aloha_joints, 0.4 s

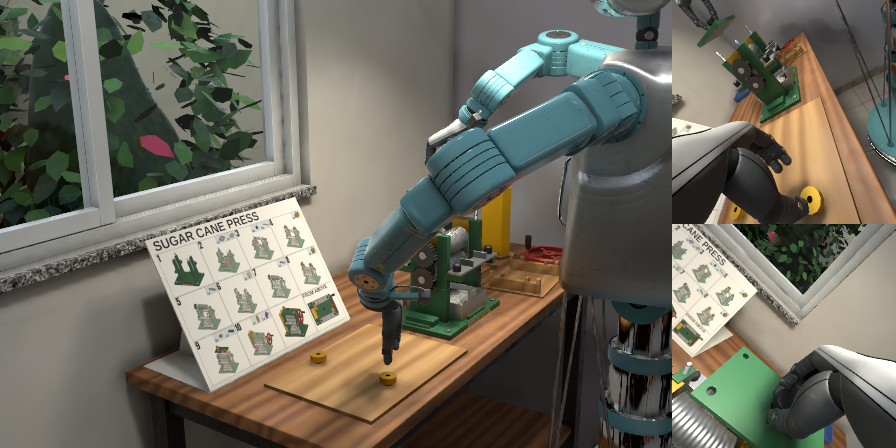R joints 107 22 -106 114 59 -78 98, 465 -44 300, 1 0 -100, 100 1 1, 14, tips 15 32 124, 21 62 125, 4 61 124. L joints 55 79 -94 97 124 -30 -79, 345 367 70, 0 0 -100, -44 90 0, 44, tips 15 -17 125, 22 -76 126, 4 -76 125. Torso joints 403. Base. Camera -343 1433 647, 58 -77 -26, -80 -60 -2
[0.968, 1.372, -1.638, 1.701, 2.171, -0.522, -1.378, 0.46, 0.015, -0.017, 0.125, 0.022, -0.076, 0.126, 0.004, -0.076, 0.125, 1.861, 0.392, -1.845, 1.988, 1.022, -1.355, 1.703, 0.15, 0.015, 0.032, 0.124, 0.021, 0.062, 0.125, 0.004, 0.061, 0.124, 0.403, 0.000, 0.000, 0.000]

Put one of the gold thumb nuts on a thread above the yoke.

[0.930, 1.372, -1.621, 1.660, 2.239, -0.525, -1.465, 0.46, 0.015, -0.017, 0.125, 0.022, -0.076, 0.126, 0.004, -0.076, 0.126, 1.816, 0.230, -1.858, 2.002, 0.988, -1.429, 1.872, 0.00, 0.017, 0.054, 0.117, 0.020, 0.047, 0.120, 0.004, 0.057, 0.122, 0.404, 0.000, 0.000, 0.000]
